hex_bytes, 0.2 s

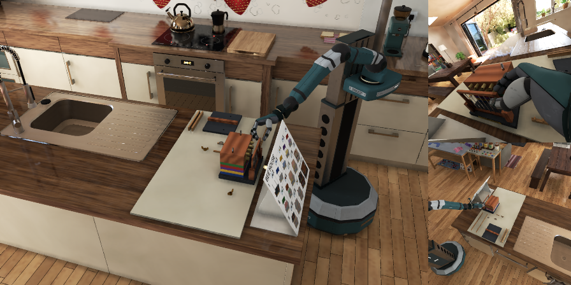R 195 1076 1500, -23 47 -85, -96 2 27, 18, tips 14 28 125, 21 60 124, 7 62 125. Base. Camera 1227, -1 59 81, 100 2 0

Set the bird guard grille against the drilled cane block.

8127E36CB7E67F880ACAD8008008008008008007EE8067F47FF8007FD
